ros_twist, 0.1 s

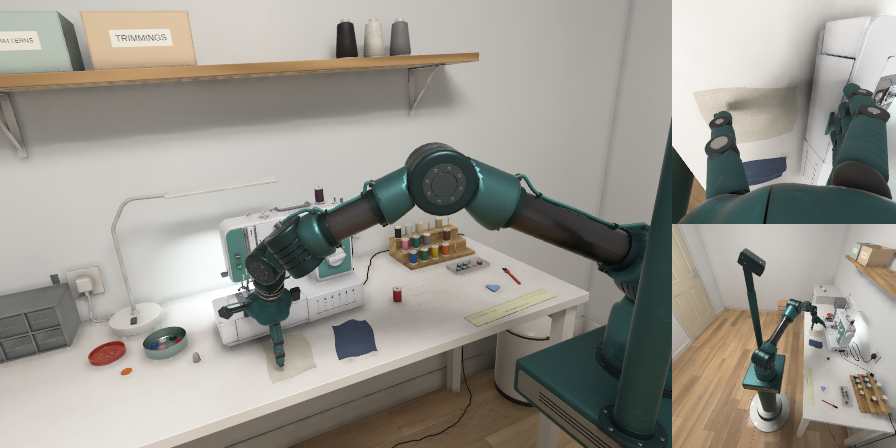R 465 639 68, 41 2 -91, 91 6 41, 126, tips 0 -76 145, 35 74 146, 12 74 147, -12 74 146, -35 74 146. Camera -351 762 598, 89 -34 -32, -38 -92 -7

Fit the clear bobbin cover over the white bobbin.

twist: {linear: {x: 0.000, y: 0.004, z: -0.008}, angular: {x: 0.00, y: 0.00, z: 0.00}}
gripper: {position: 0.126}
thumb: {thumb_x: 0.000, thumb_y: 0.000, thumb_z: 0.000}
index: {index_x: 0.000, index_y: 0.000, index_z: 0.000}
middle: {middle_x: 0.000, middle_y: 0.000, middle_z: 0.000}
ring: {ring_x: 0.000, ring_y: 0.000, ring_z: 0.000}
little: {little_x: 0.000, little_y: 0.000, little_z: 0.000}
